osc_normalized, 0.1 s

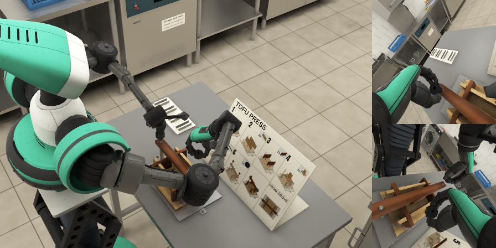R 443 -92 160, 1 0 -100, -53 85 0, 29, tips 15 25 124, 24 69 125, 6 68 125, -10 43 56, -22 42 50. L 370 60 178, 0 0 -100, -50 -87 0, 30, tips 15 -24 124, 24 -68 125, 6 -68 125, -10 -43 55, -22 -42 51. Base. Camera -219 -974 1409, 40 59 -70, 83 -56 1

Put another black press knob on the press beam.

[-0.032, -0.047, 0.018, 0.004, -0.006, 0.108, 0.70, 0.000, 0.000, 0.000, 0.000, 0.000, 0.000, 0.000, 0.000, 0.000, 0.000, 0.000, 0.000, 0.000, 0.000, 0.000, 0.000, 0.000, 0.000, 0.000, 0.000, 0.000, 0.70, 0.000, 0.000, 0.000, 0.000, 0.000, 0.000, 0.000, 0.000, 0.000, 0.000, 0.000, 0.000, 0.000, 0.000, 0.000, 0.000, 0.000, 0.000]
